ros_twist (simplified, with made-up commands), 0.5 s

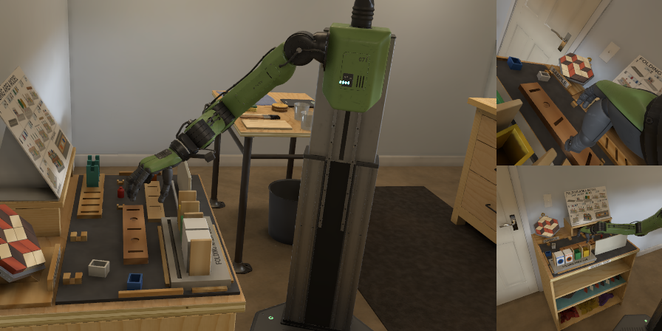R 506 -494 108, 17 -24 -95, 70 -65 29, 74, tips 14 2 124, 24 91 126, 6 91 125, -10 40 66. Base. Camera 1765 -11 701, -93 -16 -34, -20 98 8

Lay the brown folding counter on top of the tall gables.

twist: {linear: {x: 0.059, y: -0.028, z: -0.061}, angular: {x: 0.40, y: 0.17, z: -0.56}}
gripper: {position: 0.074}
thumb: {thumb_x: 0.000, thumb_y: 0.000, thumb_z: 0.000}
index: {index_x: 0.000, index_y: 0.000, index_z: 0.000}
middle: {middle_x: 0.000, middle_y: 0.000, middle_z: 0.000}
ring: {ring_x: 0.000, ring_y: 0.000, ring_z: 0.000}
cmd_vel: {linear: {x: 0.000, y: 0.000}, angular: {z: 0.000}}
